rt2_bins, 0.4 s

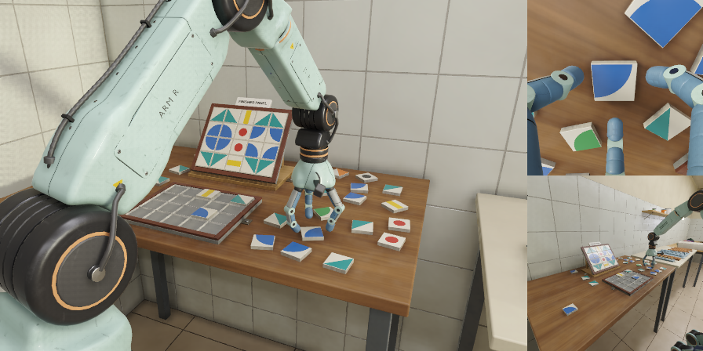R 509 43 37, 0 0 -100, -21 98 0, 66, tips 0 -42 147, 35 21 147, -35 21 147. Base. Camera -171 -405 471, 70 61 -37, 65 -76 -1

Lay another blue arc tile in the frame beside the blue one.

0 129 127 109 131 125 128 135 128 128 128 128 128 128 128 128 128 128 128 128
